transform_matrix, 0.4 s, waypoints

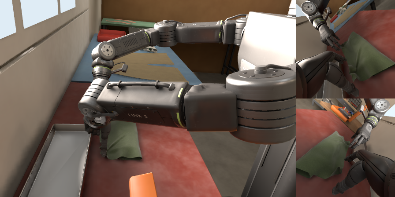R 592 -83 43, -2 0 -100, 8 100 0, 80, tips 13 -8 104, 19 83 106, 5 87 105, -8 34 56, -18 33 50. L 585 92 42, -1 -1 -100, -14 99 0, 81, tips 13 8 104, 20 -86 105, 5 -87 106, -8 -34 55, -18 -33 50. Base. Camera 560 612 425, -15 -89 -42, -99 12 10
right matrix: -0.997 0.077 -0.016 0.592 0.077 0.997 0.002 -0.083 0.016 0.000 -1.000 0.043; gripper: 0.080; thumb: 0.013 -0.008 0.104; index: 0.019 0.083 0.106; middle: 0.005 0.087 0.105; ring: -0.008 0.034 0.056; little: -0.018 0.033 0.050
left matrix: -0.990 -0.142 -0.012 0.585 -0.141 0.990 -0.006 0.092 0.012 -0.004 -1.000 0.042; gripper: 0.081; thumb: 0.013 0.008 0.104; index: 0.020 -0.086 0.105; middle: 0.005 -0.087 0.106; ring: -0.008 -0.034 0.055; little: -0.018 -0.033 0.050
base: 0.000 0.000 0.000

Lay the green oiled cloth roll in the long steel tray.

right matrix: -0.849 0.528 -0.038 0.559 0.526 0.849 0.047 -0.069 0.057 0.020 -0.998 0.046; index: 0.020 0.086 0.105; middle: 0.005 0.086 0.105; ring: -0.008 0.033 0.056; little: -0.017 0.033 0.049
left matrix: -0.814 -0.580 -0.037 0.555 -0.579 0.815 -0.042 0.074 0.054 -0.013 -0.998 0.046; gripper: 0.080; little: -0.018 -0.033 0.049
